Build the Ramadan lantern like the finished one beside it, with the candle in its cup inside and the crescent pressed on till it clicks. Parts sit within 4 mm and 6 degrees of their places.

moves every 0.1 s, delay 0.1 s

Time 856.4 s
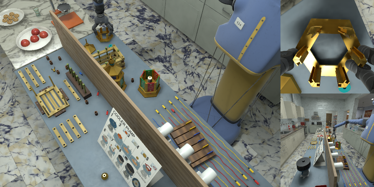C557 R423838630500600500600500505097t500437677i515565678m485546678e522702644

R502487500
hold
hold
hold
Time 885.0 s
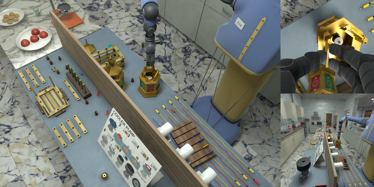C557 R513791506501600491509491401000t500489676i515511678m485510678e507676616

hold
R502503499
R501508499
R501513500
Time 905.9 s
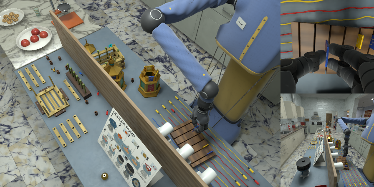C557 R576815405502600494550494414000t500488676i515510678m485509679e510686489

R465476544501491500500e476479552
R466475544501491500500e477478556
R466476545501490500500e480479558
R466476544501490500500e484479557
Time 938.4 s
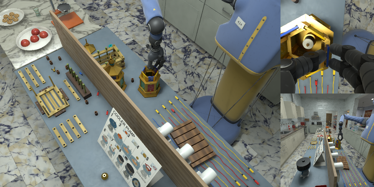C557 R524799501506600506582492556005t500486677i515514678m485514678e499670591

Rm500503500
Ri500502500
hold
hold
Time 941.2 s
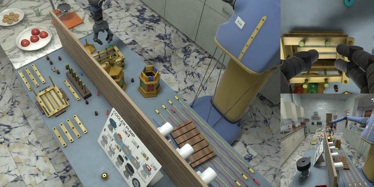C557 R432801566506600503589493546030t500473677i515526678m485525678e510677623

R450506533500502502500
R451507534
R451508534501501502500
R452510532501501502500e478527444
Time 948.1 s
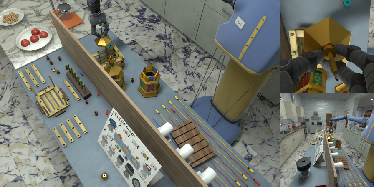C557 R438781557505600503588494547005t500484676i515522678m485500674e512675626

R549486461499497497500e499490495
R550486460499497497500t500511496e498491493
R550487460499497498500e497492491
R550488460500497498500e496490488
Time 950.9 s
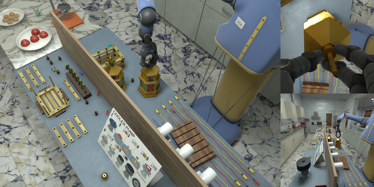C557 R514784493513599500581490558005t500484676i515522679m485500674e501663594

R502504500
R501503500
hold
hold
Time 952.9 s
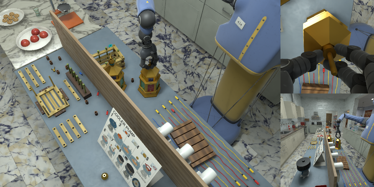C557 R514786493512599500581490558018t500476680i515525680m485510679e501664593

Rt500442501i500554502m500575501
Rt500455493i500542497m500546497
Rt500476493i500527494m500528493
Rt500490496i500517495m500514495
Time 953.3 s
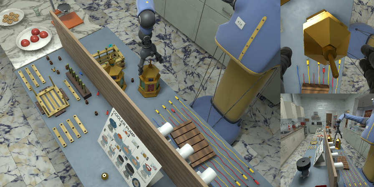C557 R514787493513599500581490558139t500417680i515577682m485579682e501664593

Rt500496499
R501497499t500497499
R501490499t500497499e502494502
R502480500m500501500
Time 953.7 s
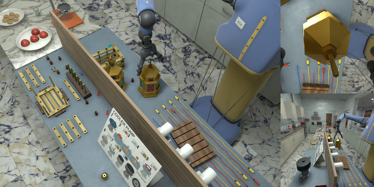C557 R514785493513599500581490558152t500409677i515590678m485590678e501663593

R502465500
R500455502t500504500i500496500m500495500
R491461514500501500500t500512500i500488500m500487500e511486522
R481476528500502501500t500512500i500488500m500488500e513494533
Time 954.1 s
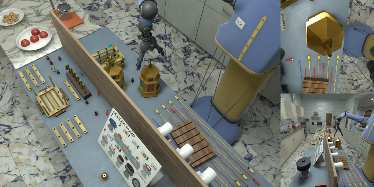C557 R512770495512599500581490558148t500413677i515584679m485584678e505656600

R472497541500504501500t500510500i500489500m500489500e513507541
R467513547501505501500t500508500i500489500m500489500
R465521550501506501500t500506500i500489500m500489500
R466522549501506502500t500506500i500489500m500489500e512524540
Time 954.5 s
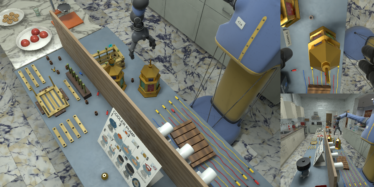C557 R498773515511599499585491552121t500426677i515569678m485569678e511662618

R467522549501507503500t500506500i500489500m500488500e514521538
R468521548501508503500t500507500i500489500m500488500e515520537
R467521549501508503500t500508500i500489500m500488500e515522534
R466522550501508504500t500509500i500489500m500488500e515522531
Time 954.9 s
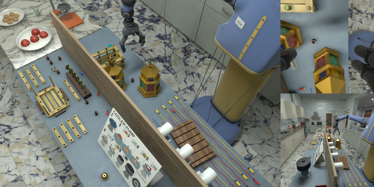C557 R484783537509600498590493542099t500434677i515556678m485555678e518670634

R466523550501508504500t500509499i500489496m500488494e514522527
R466522549502508503500t500509499i500488491m500488489e513518524
R466521549502508503500t500509499i500488485m500487483e512518521
R466521549502508503500t500509500i500489486m500491488e511515518
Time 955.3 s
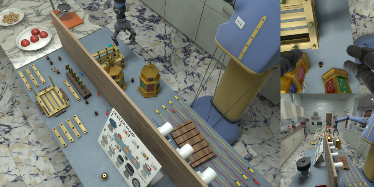C557 R469793559506600498595495531071t500445676i515539669m485537667e524679645

R466523549501508503500t500512493i500496493m500497493e509514514
R467525547501508503500t500512488i500497496m500499498e507513511
R469531545502507503500t500512484
R472537542502505503500t500509493i500500499m500498500
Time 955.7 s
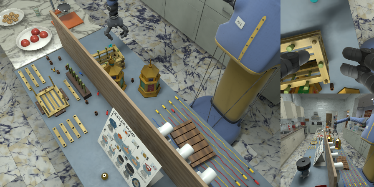C557 R456803577504600499598497521052t500459667i515534661m485533660e527683649

R474543537501504503500t500503503i500497499m500496499
R476547534501504503500t500498503i500499500m500499500e492513492
R477549533501503503500t500501495m500501500e489512488
R479549531501502503500t500502496i500498500m500499500e487514485
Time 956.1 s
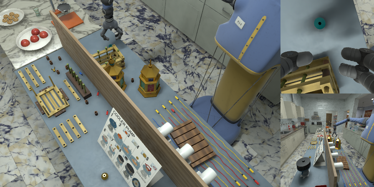C557 R443826595502600500599498515046t500464663i515532660m485531660e524689647

R483547525t500501496i500501500m500501500e486517483
R488542517500501502500t500501499i500499500m500499500e487518484
R494531508t500501498i500501500m500501500e490517488
R499520502i500501500e494516493
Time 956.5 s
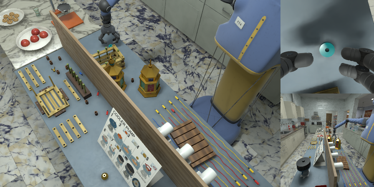C557 R438844604501600500599499513043t500466659i515531660m485531660e520696641

R502509499e498512496
hold
R501498499
hold
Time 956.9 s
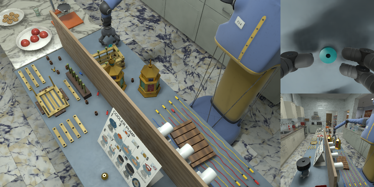C557 R438847604500600500599500513044t500466659i515532660m485532660e520698642

hold
R501505499e496510495
R502511499e496516495
R502513499e495517494
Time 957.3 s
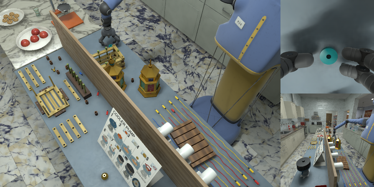C557 R437849604500600500599500513044t500466659i515532660m485532660e520699641

R502511498e497512494
R502506499
hold
Rt500506501i500496501m500496501
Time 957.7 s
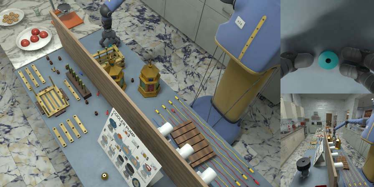C557 R438853603500600500599500513043t500466658i515532659m485532659e520703641

hold
Ri500496501m500496501
Rt500503500i500496501m500496501
Ri500496501m500496501
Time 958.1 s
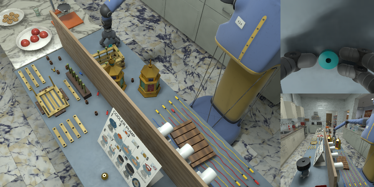C557 R438853603500600500599500513034t500472658i515528660m485528659e520703641

Ri500496501m500496501
Rt500503501i500496501m500496501
Ri500496501m500496501
Rt500503500i500495500m500496500
Rt500503500i500495500m500495500
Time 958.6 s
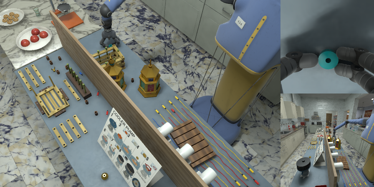C557 R438853603500600500599500513027t500474658i515523660m485523660e519703641

Rt500499500i500500501
Rt500499500i500500501m500501500
Rt500502499i500499499m500500499
Rt500503499m500499500
Ri500498500
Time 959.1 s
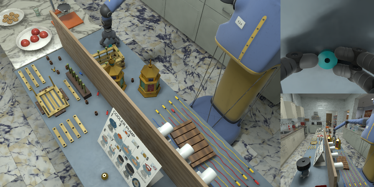C557 R438853603500600500599500513024t500474658i515521659m485521659e519703641

Rt500503500i500497500m500498500
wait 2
R502498500
R502494500e499505500
R501487500e503506504
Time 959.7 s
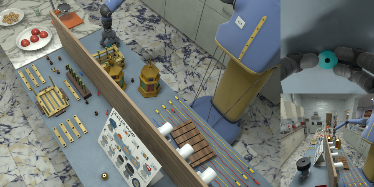C557 R438853603500600500599500513023t500475658i515521660m485521659e520703641

R502482500t500504499i500496499m500497500
R502483499
R501487498
R501493499
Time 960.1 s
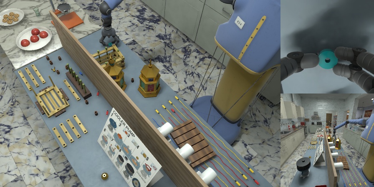C557 R438847603500600500599500513023t500475658i515521660m485520660e522703644

hold
hold
hold
hold
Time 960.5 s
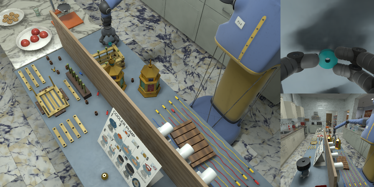C557 R438846603500600500599500513023t500475658i515521660m485520660e522703644

R502497500
hold
hold
hold
R502490500
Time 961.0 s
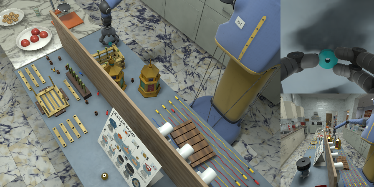C557 R438846603500600500599500513023t500475658i515521660m485520660e522703644

R503479498
R506465493
R510454487
R514446482
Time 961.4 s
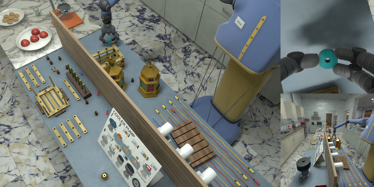C557 R439838602499600500599501513023t500475658i515521660m485520660e525701648

R517442476500500499500
R521444471e504487504
R524448466e501488501
R529457460e498490497
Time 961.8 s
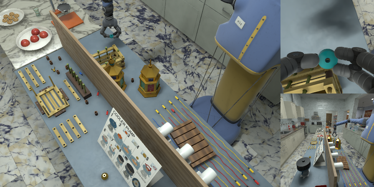C557 R447812591499600500599501513023t500475658i515521660m485520660e530694654

R534466454e495491494
R537472451500500498500t500503499i500496498m500497498
R537474450
R538475449
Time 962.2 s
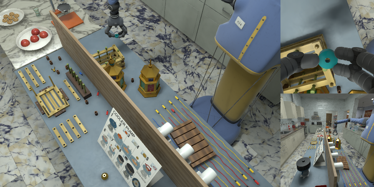C557 R460798572499600500599501513023t500475658i515521660m485520660e528691651

R538475449e486488482
R538475449
R538475448499500498500
R538476449e483487475
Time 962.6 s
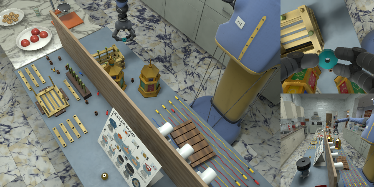C557 R473789553499600500599501513023t500475658i515521660m485520660e524687645

R538475450e483482473
R538475449e482479468
R538475449e482480466
R538475449e482481464
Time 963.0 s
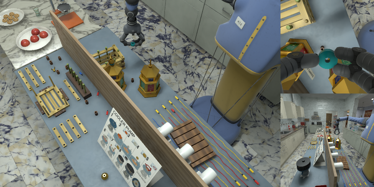C557 R488779531500600500599500513023t500475658i515521660m485520660e516679633

R539475450499500498500e483483460
R539476449e484482458
R538480450e485482455
R534492455e489477457
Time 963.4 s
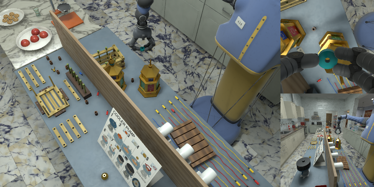C557 R504769510500600499599500513023t500475658i515521660m485520660e508670615

R527504464e494474463
R516512480e499479477
R507514494e502487492
R502509500
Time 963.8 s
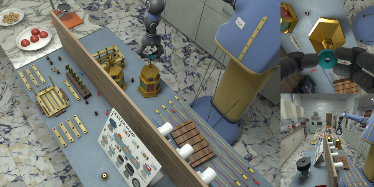C557 R514770494501600500599499513023t500475658i515521660m485520660e504657598

hold
hold
R502499499
hold
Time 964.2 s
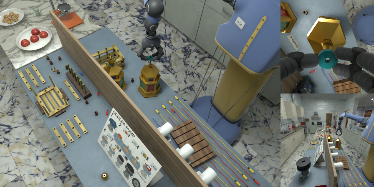C557 R514772495501600499599499513023t500475658i515521660m485520660e504657598

hold
R502499499
hold
hold
R501501500501500500500
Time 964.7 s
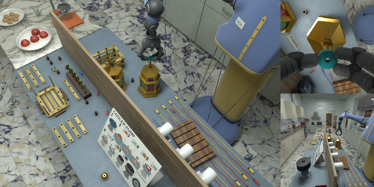C557 R514772494501600499599499513023t500475658i515521660m485520660e504657598

R502503501502500501500
R502503501
R502503500
R502503500
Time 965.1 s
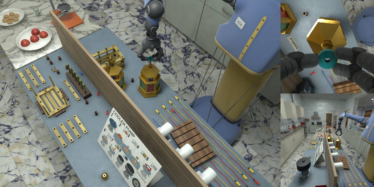C557 R514774495501600501599499513023t500475658i515521660m485520660e504657596

R502503500
R501502499
R501502499
hold
